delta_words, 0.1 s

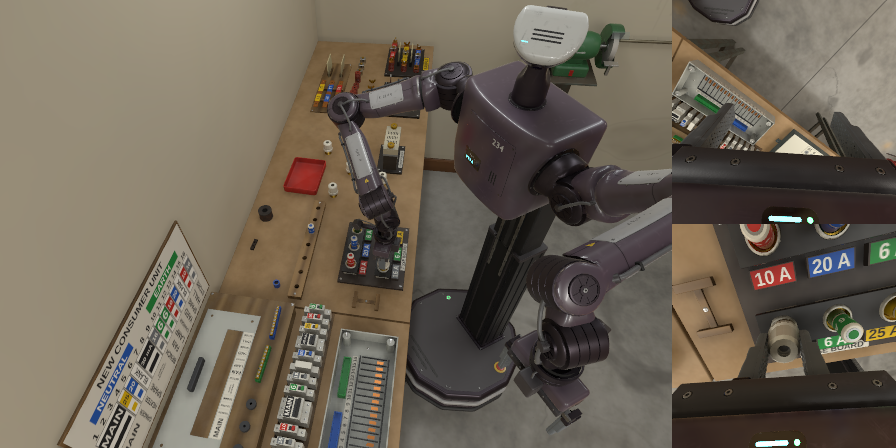R 89 1171 809, 0 100 0, 29 0 96, 33. L 283 779 260, 0 100 0, 43 0 -90, 110. Base. Camera 1249, -4 77 63, 100 5 0

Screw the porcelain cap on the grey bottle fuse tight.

R up 1 cw 28 close 32 L down 1 tipaway 0 B500500500
